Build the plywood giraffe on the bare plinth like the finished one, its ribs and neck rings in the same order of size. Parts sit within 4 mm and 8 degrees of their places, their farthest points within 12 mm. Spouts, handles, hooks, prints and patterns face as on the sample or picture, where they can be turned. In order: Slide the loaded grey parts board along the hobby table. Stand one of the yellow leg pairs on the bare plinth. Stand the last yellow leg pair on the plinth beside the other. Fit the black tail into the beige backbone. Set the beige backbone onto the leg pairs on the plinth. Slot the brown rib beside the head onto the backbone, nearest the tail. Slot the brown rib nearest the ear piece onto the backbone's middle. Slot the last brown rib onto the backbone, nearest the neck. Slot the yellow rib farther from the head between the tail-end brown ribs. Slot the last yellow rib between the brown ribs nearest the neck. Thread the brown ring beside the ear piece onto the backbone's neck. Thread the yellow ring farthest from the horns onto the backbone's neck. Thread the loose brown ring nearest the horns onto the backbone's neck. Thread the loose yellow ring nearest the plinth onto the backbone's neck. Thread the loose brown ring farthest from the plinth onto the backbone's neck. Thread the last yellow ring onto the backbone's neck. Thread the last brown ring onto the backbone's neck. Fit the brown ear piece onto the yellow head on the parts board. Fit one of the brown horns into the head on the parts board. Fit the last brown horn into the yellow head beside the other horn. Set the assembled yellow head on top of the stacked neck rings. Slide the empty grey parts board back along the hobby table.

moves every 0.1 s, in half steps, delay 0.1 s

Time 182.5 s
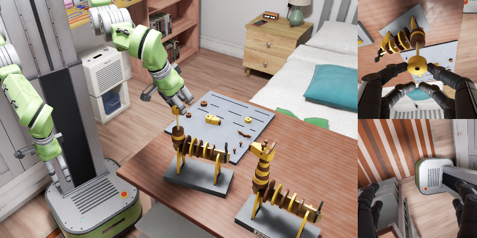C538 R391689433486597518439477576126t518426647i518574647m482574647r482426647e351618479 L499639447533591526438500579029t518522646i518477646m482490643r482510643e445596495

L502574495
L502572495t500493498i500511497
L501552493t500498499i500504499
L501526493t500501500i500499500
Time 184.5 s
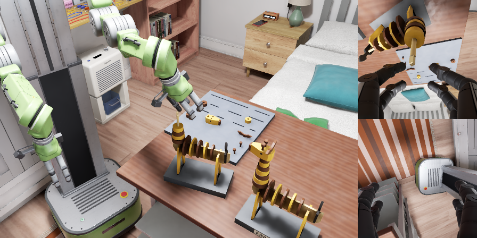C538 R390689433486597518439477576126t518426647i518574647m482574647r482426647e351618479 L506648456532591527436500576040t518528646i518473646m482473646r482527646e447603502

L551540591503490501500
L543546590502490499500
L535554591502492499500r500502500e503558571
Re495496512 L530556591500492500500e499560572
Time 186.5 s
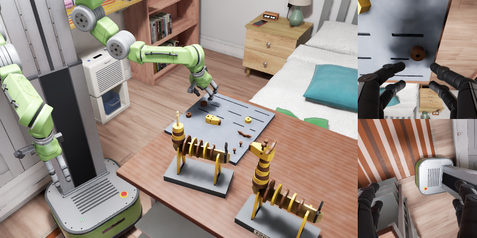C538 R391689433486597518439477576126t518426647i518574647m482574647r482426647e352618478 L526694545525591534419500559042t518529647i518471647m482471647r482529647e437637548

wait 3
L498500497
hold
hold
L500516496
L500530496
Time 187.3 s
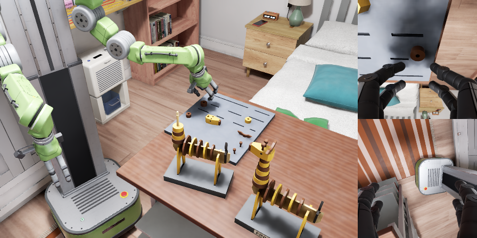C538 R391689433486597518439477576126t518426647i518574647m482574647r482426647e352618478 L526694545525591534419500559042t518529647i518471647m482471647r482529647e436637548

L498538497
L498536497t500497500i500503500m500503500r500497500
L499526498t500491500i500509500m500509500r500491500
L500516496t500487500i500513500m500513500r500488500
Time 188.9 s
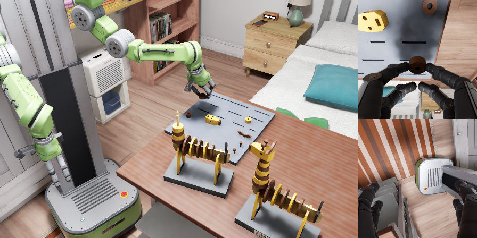C538 R390689433486597518439477576126t518426647i518574647m482574647r482426647e352618478 L523685535526591533421500561025t518520647i518479646m482492642r482509642e437634545

L475442402500508500500
L475444402499508503500
L475442402499508503500
L475442402501508502500
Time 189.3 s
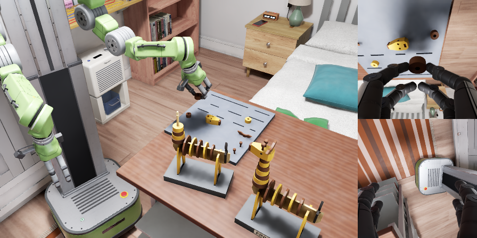C538 R391689433486597518439477576126t518426647i518574647m482574647r482426647e352618478 L517672516528591532425500566025t518520647i518479646m482492642r482509642e439628538

L475442402500506500500
L475442402498506501500
L473442403499508503500
L476442404501508502500
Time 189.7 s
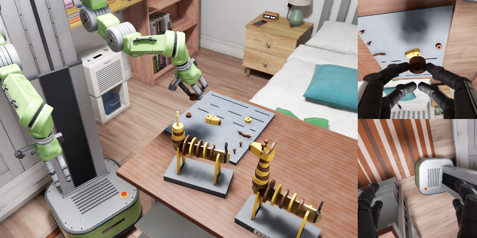C538 R391689433486597518439477576126t518426647i518574647m482574647r482426647e352618479 L512659495530591530428500570025t518520647i518479646m482492642r482509642e442619528

L476444404500508500500e514462455
L475444402500508500500
L475446402500508500500
L475446402498508501500
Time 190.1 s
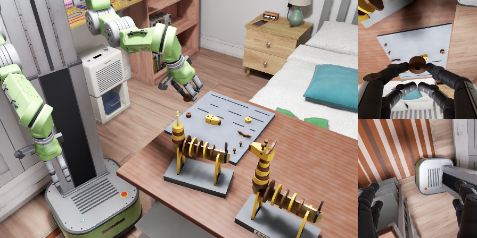C538 R391689433486597518439477576126t518426647i518574647m482574647r482426647e352618479 L506646476531591529432500574025t518520647i518479646m482492642r482509642e444609515

L477452405498508501500
L478462411500506500500
L482476423500506500500
L485490435497506499500
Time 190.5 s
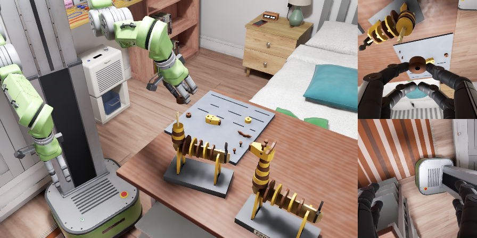C538 R391689433486597518439477576126t518426647i518574647m482574647r482426647e351618479 L501636456532590528436499577025t518520647i518479646m482492642r482509642e445596501

L491500455497504499500
L495506471
hold
hold
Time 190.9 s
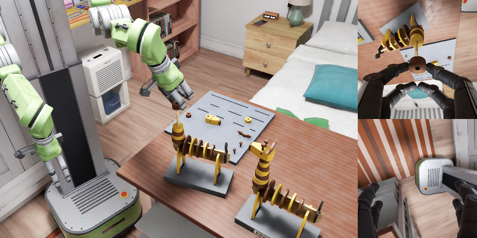C538 R391689433486597518439477576126t518426647i518574647m482574647r482426647e351618479 L499634447533591526438500579025t518520647i518479646m482492642r482509642e445593495

hold
L501504493
hold
hold
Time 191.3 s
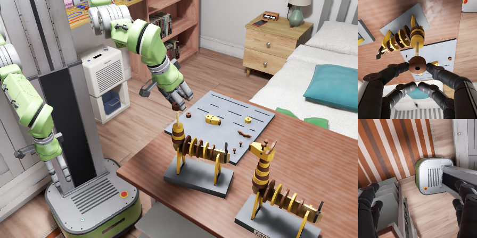C538 R391689433486597518439477576126t518426647i518574647m482574647r482426647e351618479 L499634447533591526439500579025t518520647i518479646m482492642r482509642e445593495

L502504492
L504506491
hold
L502504495
Lt500490496
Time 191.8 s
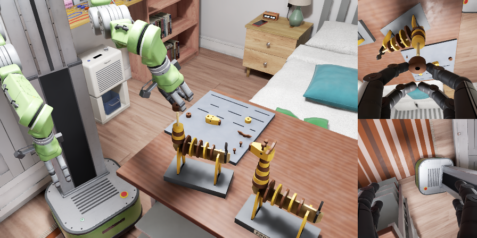C538 R391689433486597518439477576126t518426647i518574647m482574647r482426647e351618479 L499635446533591526438500579025t518520647i518479646m482492642r482509642e445593495

hold
L502508495
L502516495
L502522495
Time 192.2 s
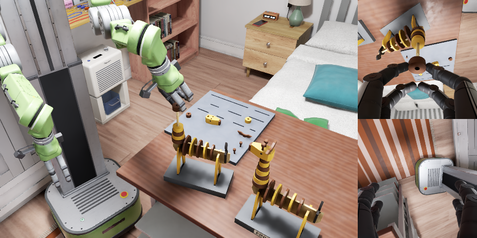C538 R391689433486597518439477576126t518426647i518574647m482574647r482426647e351618479 L499635447533591526438500579025t518520646i518479646m482492642r482509642e445593495

L502522495
L502530495
L502544495
L502554495
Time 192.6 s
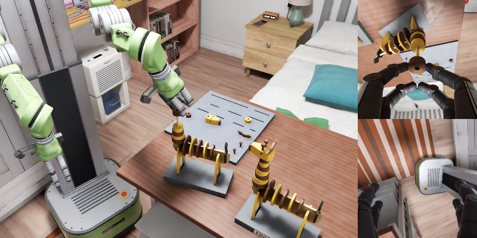C538 R391689433486597518439477576126t518426647i518574647m482574647r482426647e351618479 L499641447533591526438500579025t518520646i518479646m482492642r482509642e445596495

L501558493
L501550493t500496499i500507498
L502532495t500501500i500501500
L502516492i500499500m500499500r500501500
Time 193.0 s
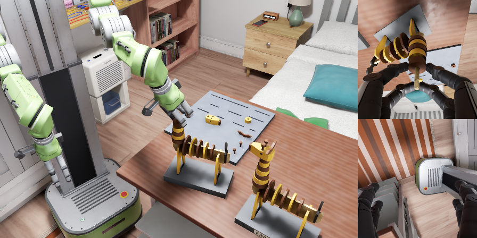C538 R391689433486597518439477576126t518426647i518574647m482574647r482426647e351618479 L499651447533591526438500579026t518520646i518479646m482492642r482509642e444601496

Lt500501500i500498500m500498500r500502500
Lt500501499i500498499m500497500r500503500
Lt500502500i500497500m500496501r500504501
Lt500508500i500493500m500486502r500513502
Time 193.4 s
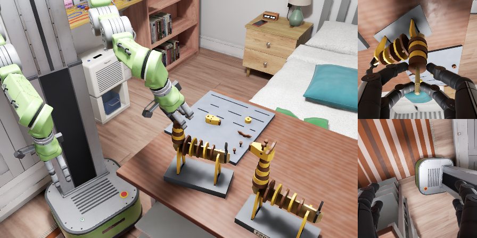C538 R391689433486597518439477576126t518426647i518574647m482574647r482426647e351618479 L499652447533591526439500579030t518522646i518477646m482490642r482511642e444602496

Lt500506500i500494500m500485503r500515503
Lt500504500i500496500m500486503r500513503
L502500495i500499500r500508502
L502490495m500495501r500505501
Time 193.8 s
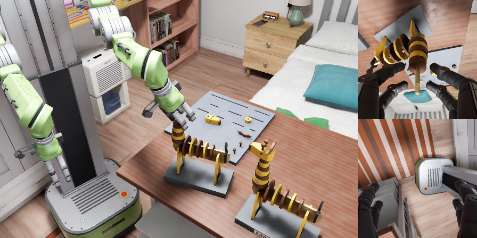C538 R391689433486597518439477576126t518426647i518574647m482574647r482426647e351618479 L499652447533591526439500579042t518529646i518471646m482474646r482525646e444602496

L500476496
L500456496
L502444495t500499500i500502500m500501500r500499500e508482514
L509454500501502502500t500497499i500505499m500505499r500495499
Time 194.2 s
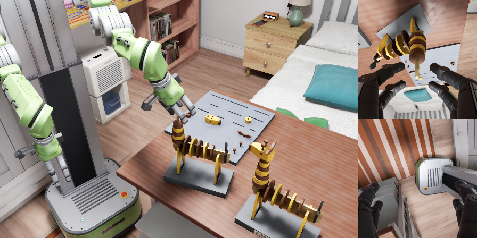C538 R391689433486597518439477576126t518426647i518574647m482574647r482426647e351618479 L499646447533591526439500579042t518529646i518471646m482471646r482529646e444599496

L520474512501506502500t500499500i500502500m500501500r500499500
L541504528501512502500t500498500i500504500m500503500r500496500
L557530544501516502500t500501501i500499501m500499501r500501501
L568546556501520502500
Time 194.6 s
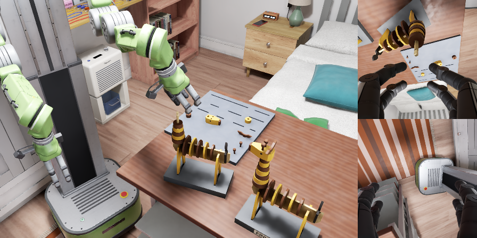C538 R390689433486597518439477576126t518426647i518574647m482574647r482426647e351618479 L503639450534591524442500582037t518527646i518474646m482474646r482526646e446599498

L573554560498522501500
L574556559498522501500i500499500
L572556559500522500500r500501500
L572556559500522500500
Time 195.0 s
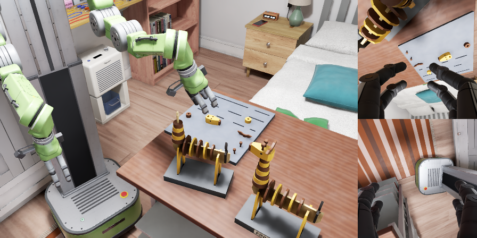C538 R391689433486597518439477576126t518426647i518574647m482574647r482426647e351618479 L520651465536592517457500590039t518528647i518473647m482473647r482527647e451611509

L572558559500522500500
L573558560500522500500
L571558561500522500500
L571558561499522498500
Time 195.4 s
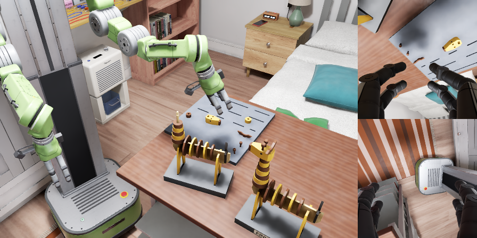C538 R391689433486597518439477576126t518426647i518574647m482574647r482426647e351618479 L536663479537592511473500596039t518528647i518473647m482473647r482527647e455619518

L573556560501522497500
L573558560501522497500
L572556559501522497500
L573556560501522497500
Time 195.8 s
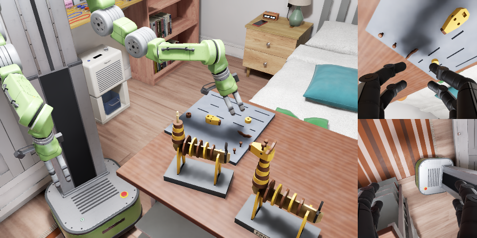C538 R391689433486597518439477576126t518426647i518574647m482574647r482426647e351618479 L551674492539592505488500599039t518528647i518473647m482473647r482527647e460624526

L572556559500522496500
L565554555500522496500
L558550550501518497500
L545544539501514497500
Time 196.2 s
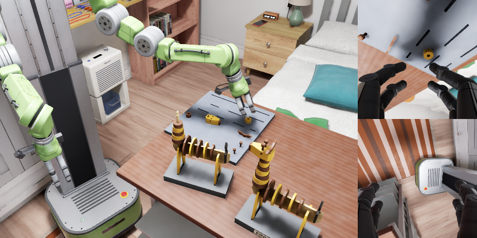C538 R391689433486597518439477576126t518426647i518574647m482574647r482426647e351618479 L566686505541591498505500600039t518528647i518473647m482473647r482527647e467626532

L530540525499510498500
L515532510499506498500
L504524500
L500512496
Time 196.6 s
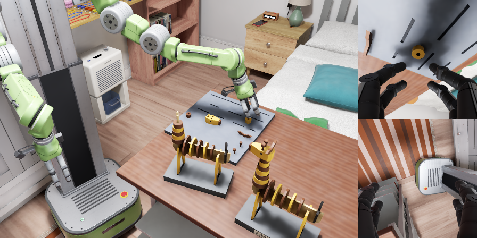C538 R391689433486597518439477576126t518426647i518574647m482574647r482426647e351618479 L572693510542591495511500599039t518528647i518473647m482473647r482527647e472626535

hold
hold
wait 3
L497502499
hold
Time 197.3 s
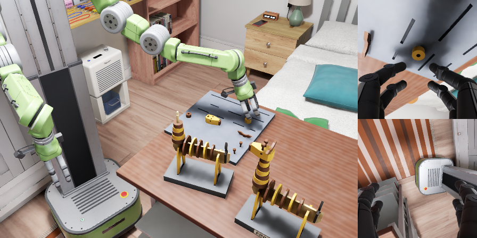C538 R391689433486597518439477576126t518426647i518574647m482574647r482426647e351618479 L572694510542591495511500599039t518528647i518473647m482473647r482527647e472626535

hold
hold
L498516497
L498532497
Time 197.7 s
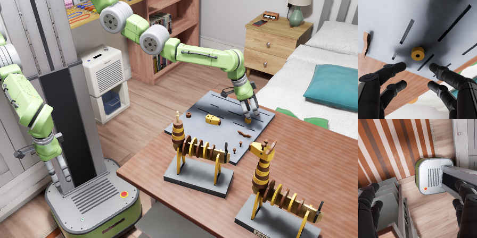C538 R391689433486597518439477576126t518426647i518574647m482574647r482426647e351618479 L572694510542591495511500599039t518528647i518473647m482473647r482527647e472626535

L499538498
L499534498t500497500i500503500m500503500r500497500
L496528497t500491500i500509500m500508500r500491500
L498516497t500488500i500512500m500512500r500488500
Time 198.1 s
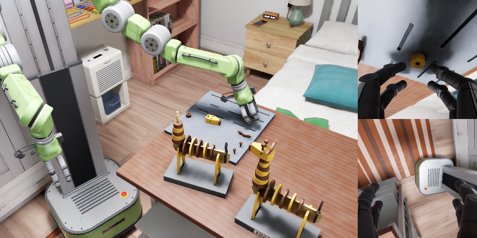C538 R391689433486597518439477576126t518426647i518574647m482574647r482426647e351618479 L572701510542591495511500599038t518527647i518473647m482474647r482527647e473626535

Lt500498499i500503499m500502499r500497499
Lt500496499i500507498m500507498r500493498
L496504497t500493497i500512495m500510496r500490496
L498500497t500490497i500513496m500512496r500488496
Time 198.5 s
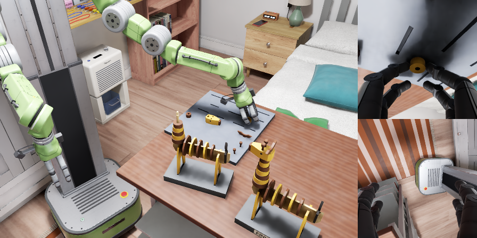C538 R391689433486597518439477576126t518426647i518574647m482574647r482426647e351618479 L572702510542591495511500599025t518520646i518480646m482482646r482518646e474626535

L498490497t500490497i500513496m500509497r500491497
L498474497i500513496
L492452493500498500500i500514496
L482432485500494500500e488504507
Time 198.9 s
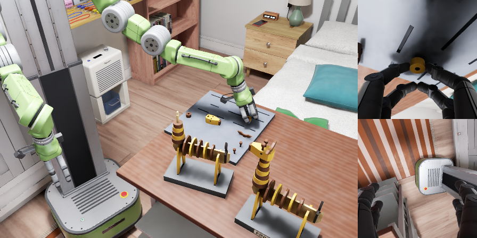C538 R391689433486597518439477576126t518426647i518574647m482574647r482426647e351618479 L572700510542591495511500599022t518518646i518481646m482493642r482507642e473626535

L462428464501490502500e478508498
L445434446502484503500
L434438436500480504500
L432440435500478504500
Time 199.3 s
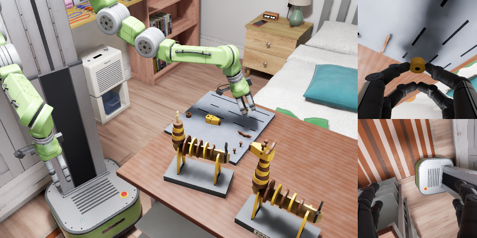C538 R391689433486597518439477576126t518426647i518574647m482574647r482426647e351618479 L565685504542591498503500600022t518519646i518481647m482493642r482507642e466628533

L431442433502478503500
L431444433501480502500
L431442433499480503500
L430444436500478504500
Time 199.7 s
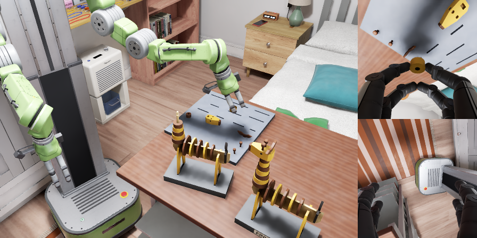C538 R391689433486597518439477576126t518426647i518574647m482574647r482426647e351618479 L550672491541591505488500599022t518519646i518481647m482493642r482507642e459626527

L431442433502478503500
L430444432501478502500
L430442432501478502500
L431442433501478502500
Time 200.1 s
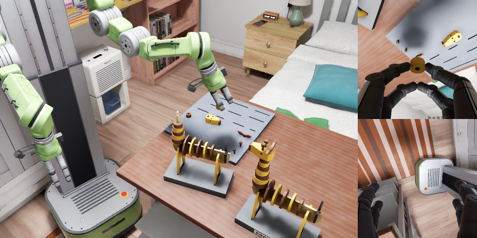C538 R391689433486597518439477576126t518426647i518574647m482574647r482426647e351618479 L535659479538592510473500596022t518519646i518481647m482493642r482507642e455620519

L432442432501478502500
L431444433503478501500
L430444432502478499500
L430446432502478499500
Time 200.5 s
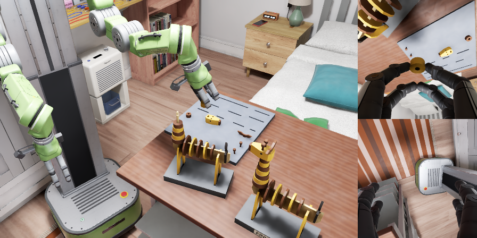C538 R391689433486597518439477576126t518426647i518574647m482574647r482426647e351618479 L520646466536592517458500591022t518519646i518481647m482493642r482507642e451611510

L434454436502480499500
L441462439500482500500
L450476448500484500500
L460490456500486500500
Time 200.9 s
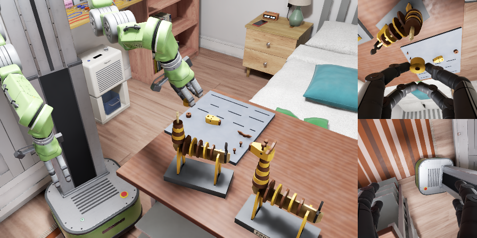C538 R391689433486597518439477576126t518426647i518574647m482574647r482426647e351618479 L506636453535591523445500584022t518519646i518481647m482493642r482507642e447598500

L471504468500490500500
L484508479
L495508487500498500500
hold
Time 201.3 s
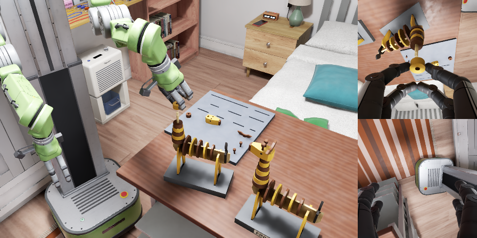C538 R391689433486597518439477576126t518426647i518574647m482574647r482426647e351618479 L499634447533591526439500579022t518519646i518481647m482493642r482507642e445593496

hold
L502502495
L502504495
L503512494
L505520493
